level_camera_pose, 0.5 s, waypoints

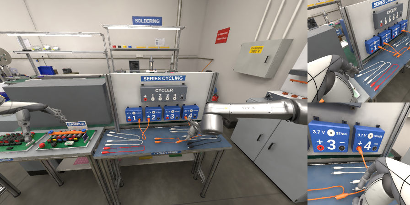R 211 461 482, -35 92 15, 46 3 89, 10, tips 17 32 122, 18 70 123, 6 47 80, -11 44 71. L -435 280 333, 33 94 -10, -26 -1 -96, 104, tips 9 10 133, 25 -112 135, 6 -113 135, -11 -113 131. Base. Camera 1340, 0 44 90, 100 0 0
R553615371465592515546503589010t500500500i500500500m500500500r500500500 L391570333533594490474499404104t500500500i500500500m500500500r500500500 B500500500

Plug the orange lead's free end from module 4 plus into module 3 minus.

R550634370479597513497486599010i500499500
